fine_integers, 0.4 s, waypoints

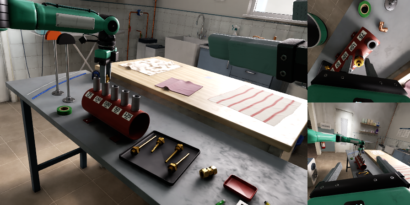R 480 -51 1282, 15 99 -7, 94 -12 33, 110. L 647 638 991, -1 -1 -100, 75 66 -1, 40. Camera 247 -172 1291, 58 71 -40, 80 -60 11
47995,-5133,128182,-12086,-14601,-15111,11000,64690,63769,99051,-12988,-28562,158,3950

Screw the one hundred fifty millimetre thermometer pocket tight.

47978,-5138,128227,-12074,-14599,-15125,11000,64635,63832,98967,-18677,-25235,61,213
